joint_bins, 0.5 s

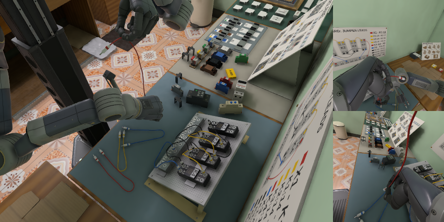R joints 38 48 -78 97 70 -71 -6, 409 1 113, -28 13 -95, 50 87 -2, 0, tips 18 38 106, 19 51 108, 6 43 68, -10 40 61, -21 40 55. L joints 22 64 -36 122 64 -93 69, 393 -20 413, -10 -68 -73, -96 26 -11, 0, tips 18 -40 105, 19 -53 107, 7 -44 64, -10 -42 57, -22 -41 52. Torso joints 613. Base. Camera 746 -315 734, -37 46 -80, 82 58 -5

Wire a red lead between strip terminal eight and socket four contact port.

144 137 145 165 123 108 177 1 128 130 126 129 126 126 128 129 126 127 129 127 128 129 126 149 102 114 141 118 122 107 0 128 128 128 128 128 128 128 128 128 128 128 128 128 128 128 128 128 128 128
